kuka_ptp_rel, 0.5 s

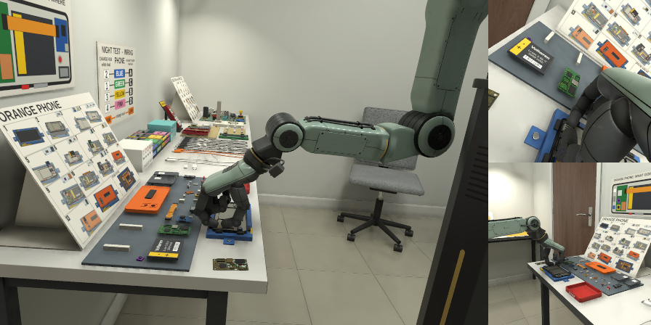R joints -71 -6 100 -11 -59 18, 246 433 15, 0 0 -100, 57 82 0, 0, tips 23 44 129, 25 68 130, 8 54 76, -14 51 67. Torso joints 700. Base. Camera -387 771 376, 82 -50 -27, -50 -86 8

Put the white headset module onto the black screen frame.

PTP_REL {A1 0.47, A2 0.06, A3 1.80, A4 0.51, A5 -1.74, A6 -0.93}
SET_thumb({thumb_x -0.7, thumb_y -5.4, thumb_z 2.2})
SET_index({index_x -0.6, index_y 4.2, index_z 1.6})
SET_middle({middle_x 0.0, middle_y 0.3, middle_z 1.8})
SET_ring({ring_x 0.0, ring_y -0.1, ring_z 1.4})
